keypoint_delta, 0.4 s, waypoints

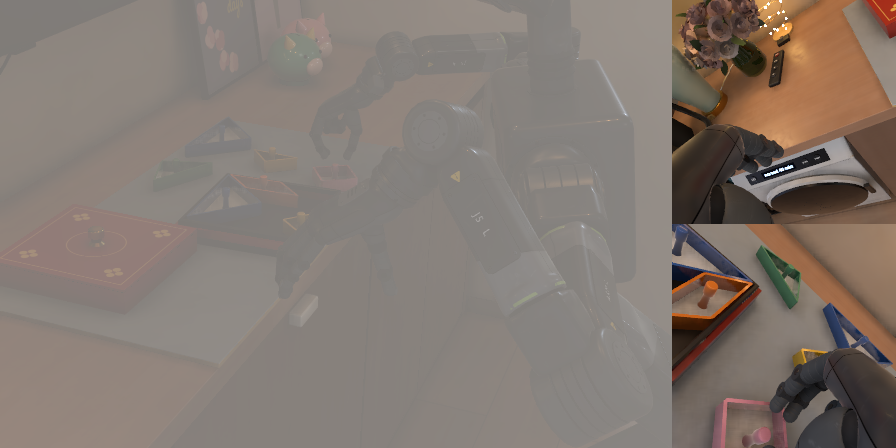R 30 759 1965, 0 100 0, -97 0 23, 27, tips 15 26 124, 24 68 125, 7 67 126, -10 40 66, -22 39 59. L 26 594 1120, 0 100 0, 100 0 -6, 96, tips 15 12 123, 21 -106 124, 4 -106 125, -13 -107 122, -28 -104 102. Base. Camera 837, 2 42 91, 100 -4 0

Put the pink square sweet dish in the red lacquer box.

R501525499489500503508499499t500504500i500497500m499497499r500500500l500501500 L500500500 B499501501
